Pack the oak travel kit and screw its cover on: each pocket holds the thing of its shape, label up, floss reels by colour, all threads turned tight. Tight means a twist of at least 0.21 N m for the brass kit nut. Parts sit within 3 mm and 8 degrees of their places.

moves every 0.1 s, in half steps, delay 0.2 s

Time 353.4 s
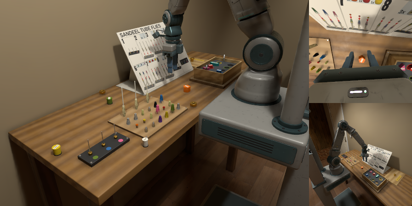C527 R514597519500600500549499587041e544471470

R399504434500510500500e453518457
R398506438501512502500e449524458
R395506441498514501500
R393508448498516501500
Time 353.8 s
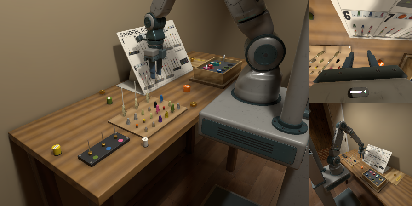C527 R495597504500600500553499585041e536473462

R390510453500516500500
R390512460501516502500
R389514464501516502500
R396520474499514502500
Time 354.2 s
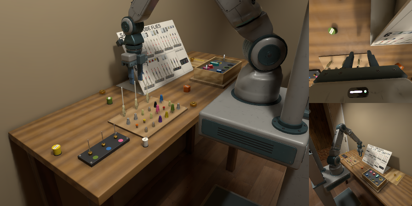C527 R473599493501600500562499578041e524480455

R407526480501512502500
R435532489501508502500
R461536492500506500500
R483532498
